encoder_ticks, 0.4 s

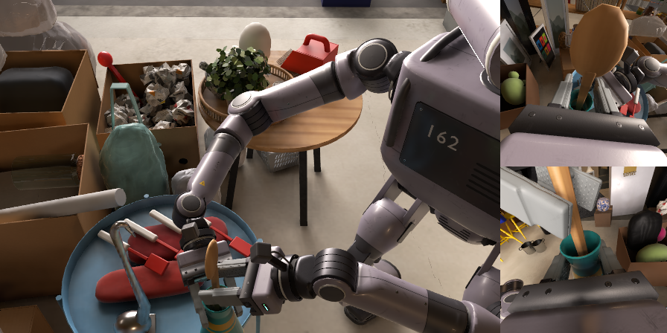R joints 49 44 -58 76 -44 42 -80, 577 -161 737, 39 88 -26, 91 -41 -1, 51. L joints 62 -5 -58 69 -134 43 3, 577 -176 819, 50 -75 -43, -83 -55 -1, 40. Torso joints 186. Camera 820 164 1499, -49 -51 -70, -72 70 0
2609,2553,1392,2911,1548,2522,1136,51,2748,1996,1392,2835,523,2539,2079,40,186

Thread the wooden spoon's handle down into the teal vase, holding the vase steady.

2610,2554,1392,2914,1548,2522,1137,41,2741,2009,1393,2859,517,2546,2088,40,186
